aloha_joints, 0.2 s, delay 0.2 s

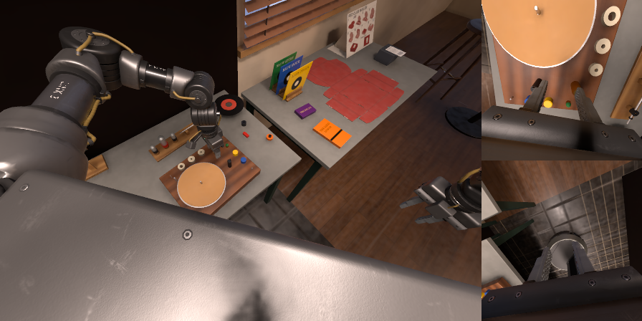R joints 106 72 -116 132 -78 -4 14, 347 -431 251, -1 1 -100, -71 -70 0, 39. L joints 86 31 -113 106 -67 -10 125, 465 221 144, -1 0 -100, 63 78 -1, 51. Torso joints 876. Base. Camera 114 15 754, 48 12 -87, 25 -97 0
[1.495, 0.533, -1.970, 1.852, -1.163, -0.173, 2.186, 0.46, 1.844, 1.264, -2.031, 2.305, -1.366, -0.065, 0.236, 0.35, 0.876, 0.000, 0.000, 0.000]

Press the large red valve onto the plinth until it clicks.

[1.546, 0.782, -2.055, 1.765, -1.080, -0.100, 1.658, 0.46, 1.850, 1.265, -2.029, 2.308, -1.372, -0.059, 0.238, 0.35, 0.874, 0.000, 0.000, 0.000]
